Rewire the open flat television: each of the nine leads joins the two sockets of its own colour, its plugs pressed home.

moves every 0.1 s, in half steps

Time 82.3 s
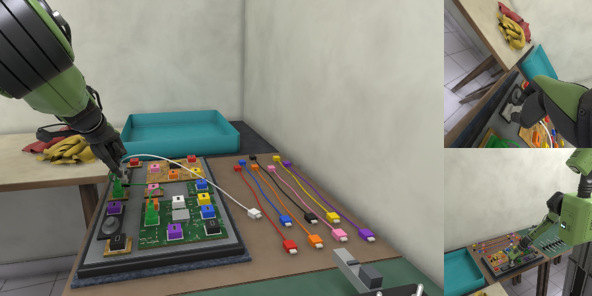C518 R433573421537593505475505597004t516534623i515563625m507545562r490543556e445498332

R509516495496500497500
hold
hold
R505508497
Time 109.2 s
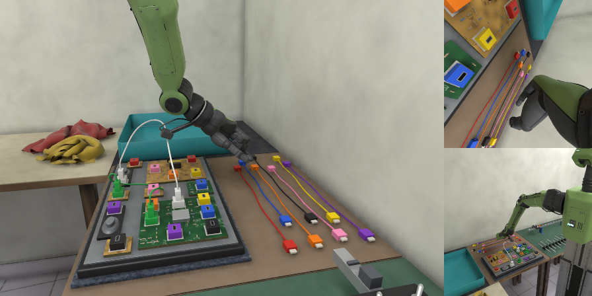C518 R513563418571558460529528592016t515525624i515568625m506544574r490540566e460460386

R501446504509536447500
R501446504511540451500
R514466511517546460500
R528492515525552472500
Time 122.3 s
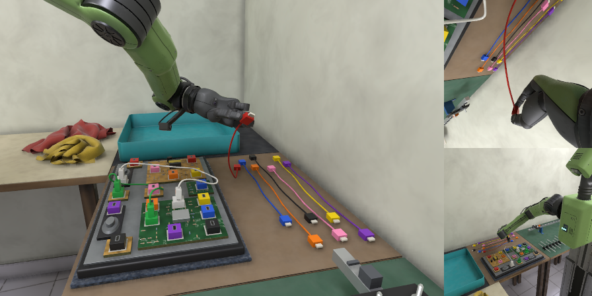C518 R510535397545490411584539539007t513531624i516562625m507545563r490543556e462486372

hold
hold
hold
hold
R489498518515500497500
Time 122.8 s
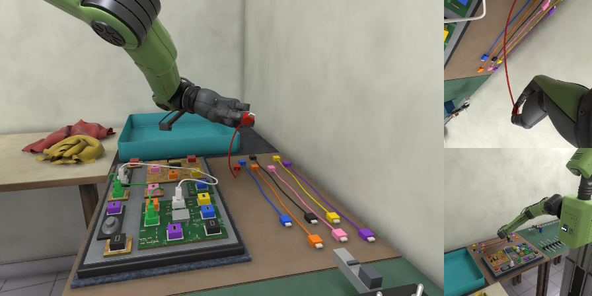C518 R510535397545491411584538539007t513531624i516562625m507545563r490543556e462486372

R475500536530502491500
R465506549545504488500t502509498i500493498
R460512552557506486500
R462514552562504484500
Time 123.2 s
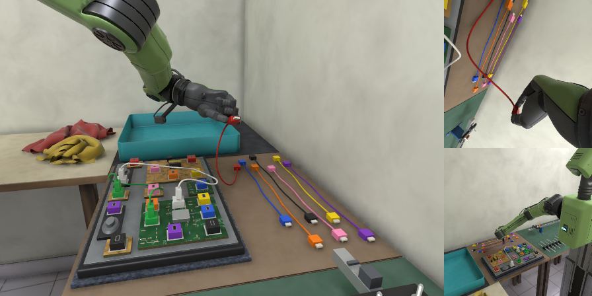C518 R502537408543520412588514546007t514532624i515562625m507545563r490543556e461487374

R463516548561504486500
R466516545561506486500
R466516541563510487500
R469516539563514487500
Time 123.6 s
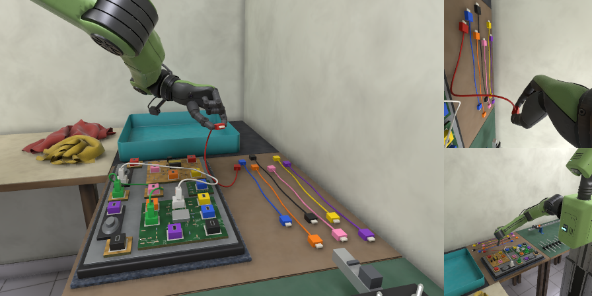C518 R495542417542554427590485541007t514532624i515562625m507545563r490543556e460489375

R469514537561516488500
R471514536561518490500
R471516536561520490500
R472516534560524492500
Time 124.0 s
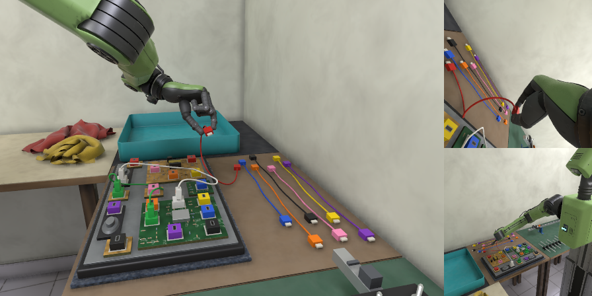C518 R488547426538579452592465516007t514532624i515562625m507545563r490543556e458493376

R472514532558526494500
R472516532558528494500
R474518532556530496500
R474518534556532496500
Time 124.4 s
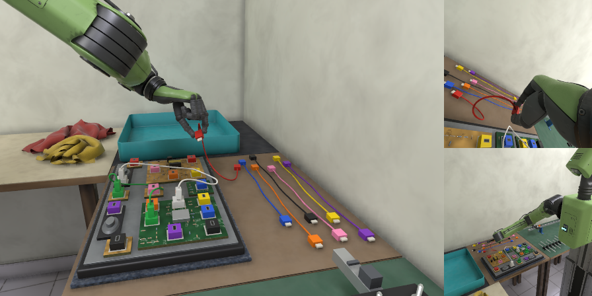C518 R482551434534592481590462480007t514532624i515562625m507545563r490543556e454498377

R472518534553536497500
R470518533553538499500
R469520535551540499500
R469520537549542500500i501492498
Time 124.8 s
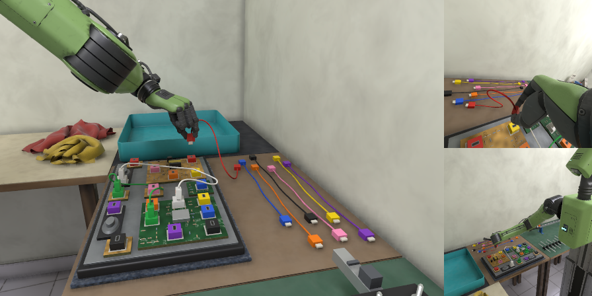C518 R476555443534594507578476442007t514532624i515562625m507545563r490543556e448504381

R469522539547544500500
R468526543542548501500
R468530545536550504500t501509497i502491497
R475530540524548504500
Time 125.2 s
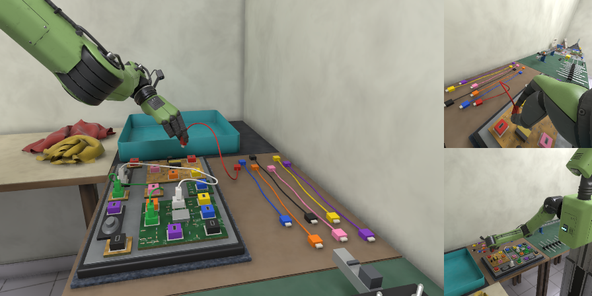C518 R470560451537590521556496417007t514532624i515562626m507545563r490543556e439511390

R484528532511544504500t501511497i502489497
R490522523503534505500t501509497i501491497
R492514513497524506500t501508498i501492498
R495508507497514504500
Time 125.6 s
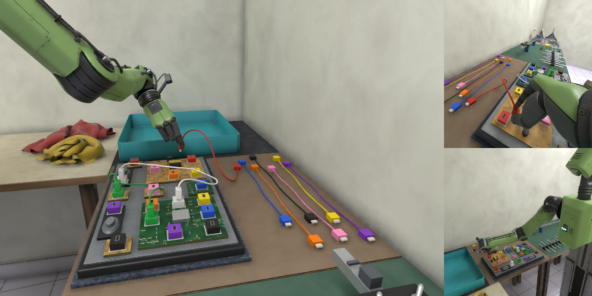C518 R467565457539591513531501405007t514532624i516562625m507545563r490543556e431512403

R497504504500506502500
R498500502500502500500
R500500500
hold
R500500500
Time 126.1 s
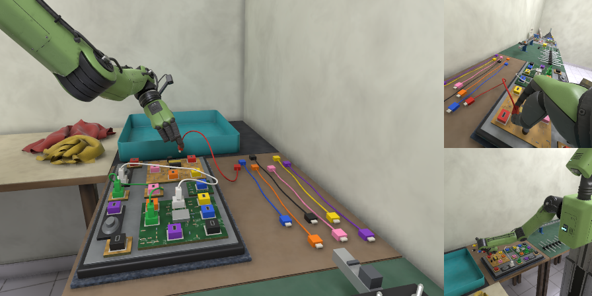C518 R467565457539591513529501404007t514532624i516562626m507545563r490543556e430512405

hold
hold
R523506506495512503500
R545512512491522506500
R545512512495518507500t502509497i501491497
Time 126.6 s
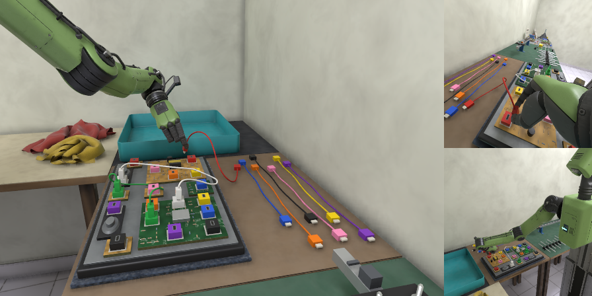C518 R472567458537593507521499402007t514532624i516562626m507545563r490543556e429508412

R531514508499506506500t502511497i501489497
R518512503499500504500t502509497i501491497
R508508499501500504500t501508498i501492498
R502508500
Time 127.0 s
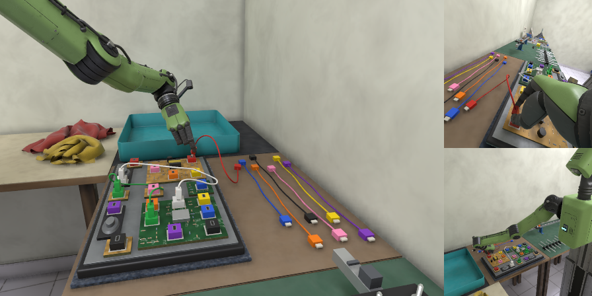C518 R477569459534594505518499402007t514532624i516562625m507545563r490543556e429504417

R500508502
R498506500
R496504497
R492504497t501510497i501490497
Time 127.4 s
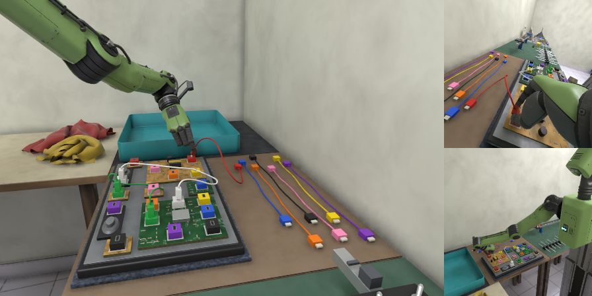C518 R476570459534594505518499402007t515532624i516562626m507545563r490543556e429504418

R492504499t501512496i502488496
R492504499t501514496i502486496
R490504498t500515496i502485495
R488504498500498500500t500517495i502483494
